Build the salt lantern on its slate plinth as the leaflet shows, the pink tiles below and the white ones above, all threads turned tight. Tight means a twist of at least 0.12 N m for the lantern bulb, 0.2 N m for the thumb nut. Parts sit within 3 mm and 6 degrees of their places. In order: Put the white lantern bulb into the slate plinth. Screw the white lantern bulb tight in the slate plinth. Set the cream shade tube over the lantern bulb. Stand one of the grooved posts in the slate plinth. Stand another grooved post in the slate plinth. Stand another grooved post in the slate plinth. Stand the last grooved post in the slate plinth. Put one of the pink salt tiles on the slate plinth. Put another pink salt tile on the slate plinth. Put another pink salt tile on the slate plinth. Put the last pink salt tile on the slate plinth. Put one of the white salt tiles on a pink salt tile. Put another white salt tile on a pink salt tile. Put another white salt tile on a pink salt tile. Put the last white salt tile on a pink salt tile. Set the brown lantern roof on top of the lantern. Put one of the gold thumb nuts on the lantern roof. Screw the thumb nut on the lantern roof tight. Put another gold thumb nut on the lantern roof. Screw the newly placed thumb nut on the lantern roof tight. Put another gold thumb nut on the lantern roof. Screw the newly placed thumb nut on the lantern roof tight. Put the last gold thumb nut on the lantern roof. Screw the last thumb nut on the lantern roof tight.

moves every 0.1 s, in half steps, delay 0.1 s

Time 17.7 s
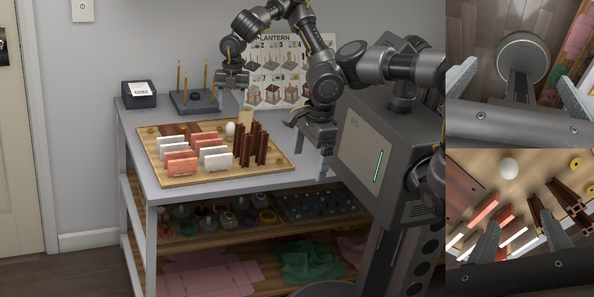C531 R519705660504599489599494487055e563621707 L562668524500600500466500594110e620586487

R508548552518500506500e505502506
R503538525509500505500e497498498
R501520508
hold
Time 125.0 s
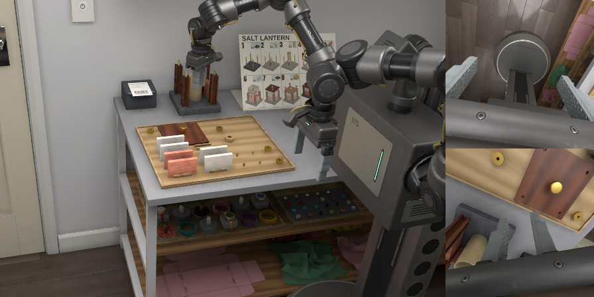C531 R489700686500600501452501412030e551610689 L563668524500600500466500594110e620586487

R480518376498452499500e452518468
R480518376500452500500e447526464
R481518374497454500500e445530460
R481518374497454500500e441532455
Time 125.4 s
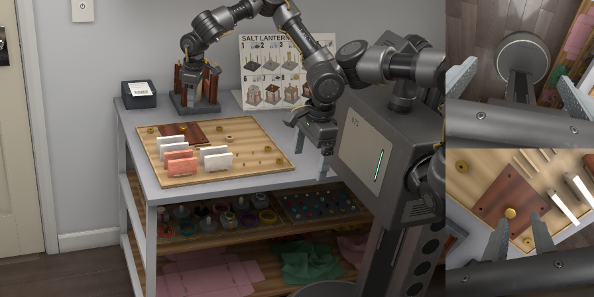C531 R485704660500600501486501401030e541614682 L563668524500600500466500594110e620586488

R483518375497454500500e440532443
R482520380500454500500e445528434
R484522394500460500500e452528435
R486526416497470500500
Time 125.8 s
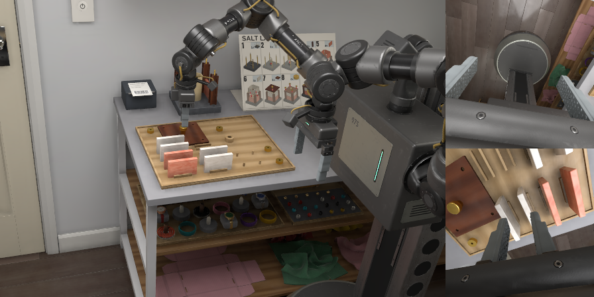C531 R481708633500600501520501402030e529620670 L563668525500600500466500594110e620586488

R492534451497482500500
R497536480499492502500
R499524494
hold
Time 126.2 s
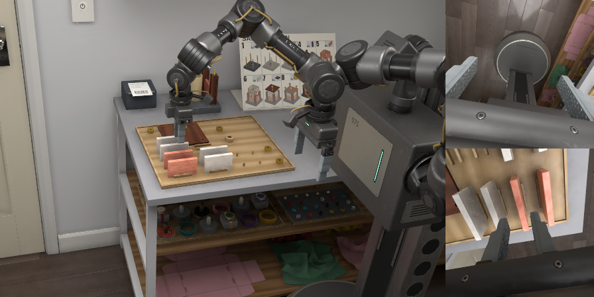C531 R479715621500600500535500406030e523625661 L563668524500600500466500594110e620586487

R500500500500500500500
hold
R500502500
R500514500
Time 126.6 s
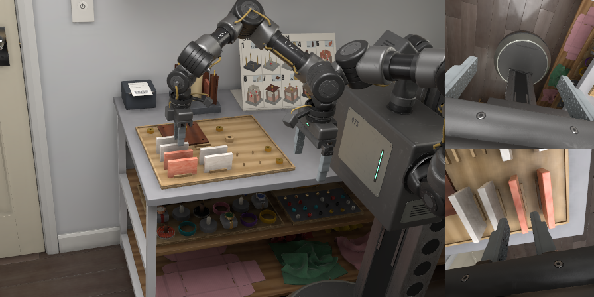C531 R479716621500600500535500406030e522625661 L563668524500600500466500594110e620586487

R500530500
R502548501
R500558500
R500548500
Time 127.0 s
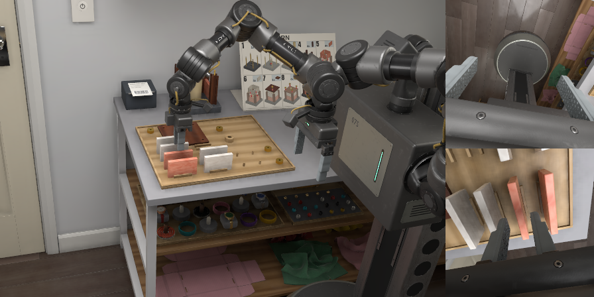C531 R479722621500600500535500406030e521628661 L563668524500600500466500594110e620586487

R500532500
R502514501
hold
hold
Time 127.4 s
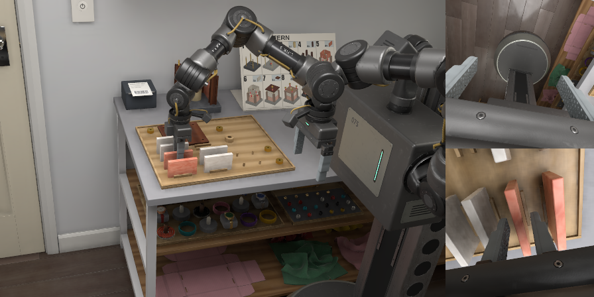C531 R479730621500600500535500406030e518632661 L563668524500600500466500594110e620586487

R498500499500500500470
hold
hold
hold
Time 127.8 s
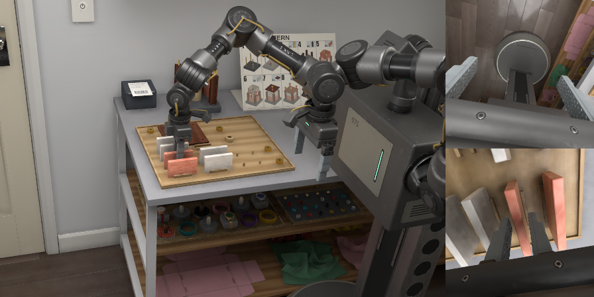C531 R479730621500600500535500406017e518632661 L563668524500600500466500594110e620586487

hold
hold
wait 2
R502474501
R502446504
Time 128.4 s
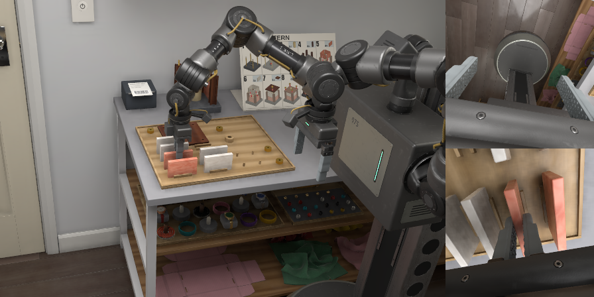C531 R479730621500600500535500406011e518632661 L563668524500600500466500594110e620586487

R499418517500508500500e527462518
R498408542500518500500
R494420576500530500500
R492442608500542500500
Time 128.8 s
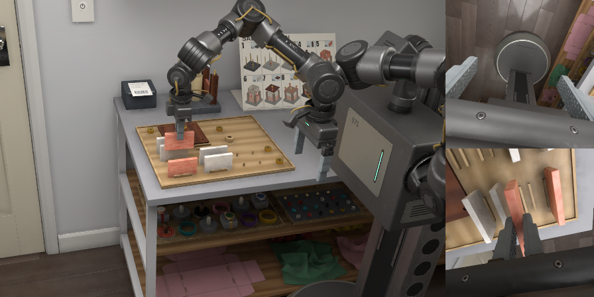C531 R478712627499600500527500404011e524625665 L563668524500600500466500594110e620586487

R490458624500550500500
R491462629501554498500
R491464629501554498500
R491464629500554500500e533484536
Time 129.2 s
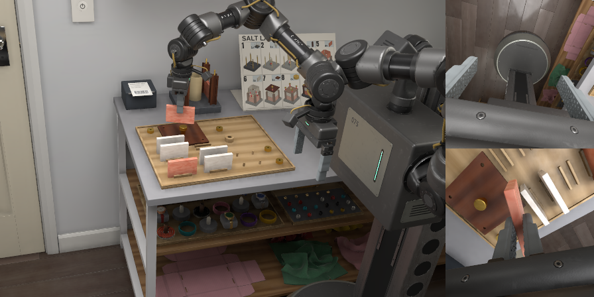C531 R477703654500600500490500401011e532622678 L563668525500600500466500594110e620586487

R492464631502554501500e531478522
R491462632503552500500e524480508
R490462631503552500500e508490499
R488462630503554500500e497494488
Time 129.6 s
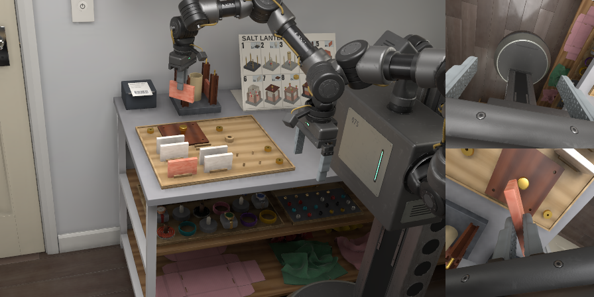C531 R475696681500600499452499412011e538619684 L563668525500600500466500594110e620586487

R490464631503554500500e482506481
R490464634502554501500e462526473
R488466633502554501500e448546470
R488466627502552501500e442568480
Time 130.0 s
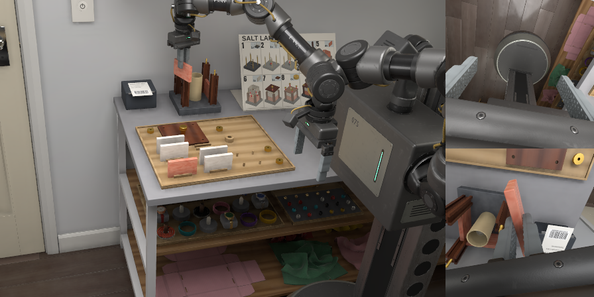C531 R474688710500600498421499438011e534621681 L563668524500600500466500594110e620586487

R489468613503544500500
R493478591503534500500
R498500559503522500500e496546532
R500518530502512501500e503520522
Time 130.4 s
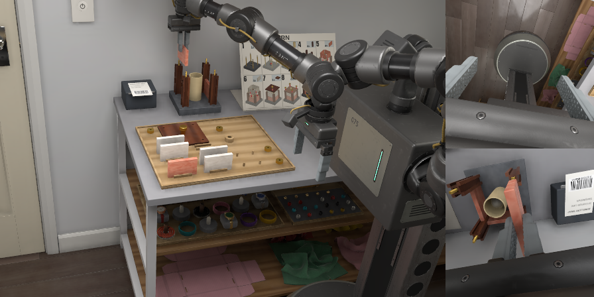C531 R472683732500600500407500464011e525637682 L562668525500600500466500594110e620586487

R498514509e501508508
R499504502500502500500e500504503
hold
hold
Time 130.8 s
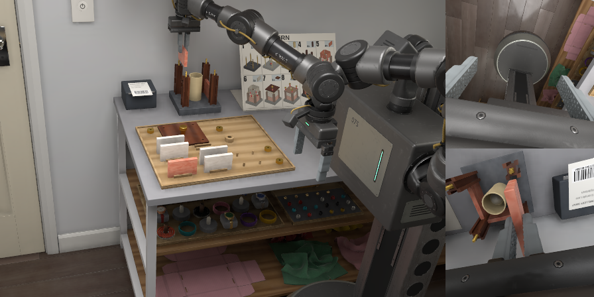C531 R472685734500600500405500468011e525639684 L563668524500600500466500594110e620586487

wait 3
R501498498
hold
R501498498
hold
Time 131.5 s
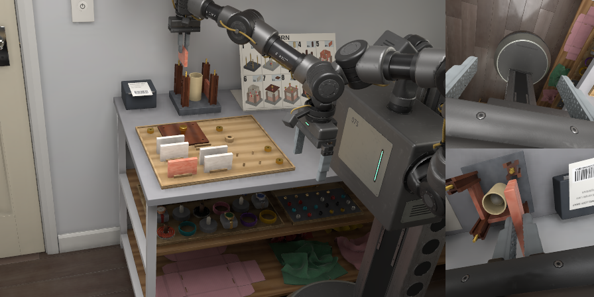C531 R472685734500600500405500468011e526639684 L563668525500600500466500594110e620586487

hold
R501512498506500502500
R501526498510500503500
R501530496510500503500
R501526496
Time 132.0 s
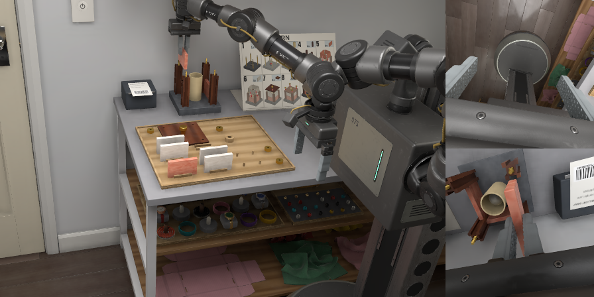C531 R472688734499600503405500468011e526637683 L563668525500600500466500594110e620586487

R502518497503500500500
R503512500
R501510498
R501508498
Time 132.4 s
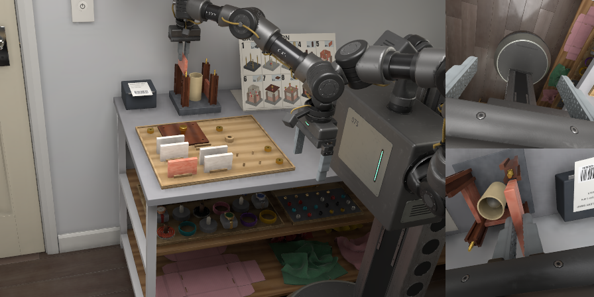C531 R472693733498600506405500468011e527636684 L563668525500600500466500594110e620586487

R499508502493500499500
R499506504487500497500
R500504503490500497500e489532504
R500500500
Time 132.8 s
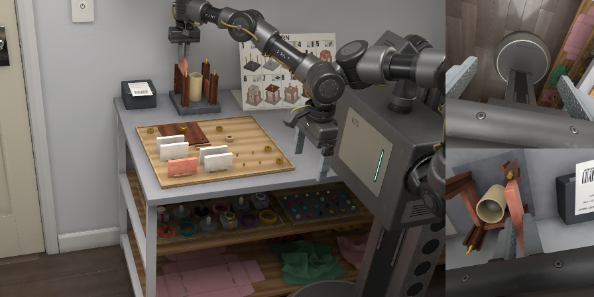C531 R472695734499600502405500468011e526639685 L563668524500600500466500594110e620586487

hold
hold
R503518500e505496504
R500546500e509496512
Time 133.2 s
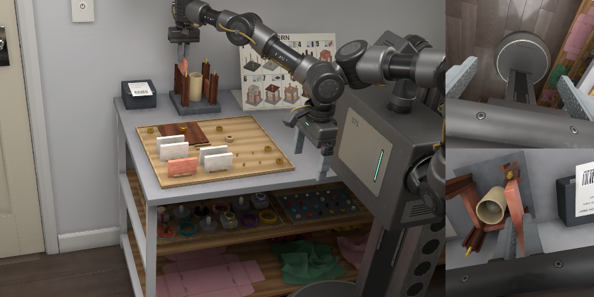C531 R472695734500600500405500468011e525642685 L563668524500600500466500594110e620586487

R500574500e508508519
R500588500e506522522
R500592500e504530524
R500582500e504530521
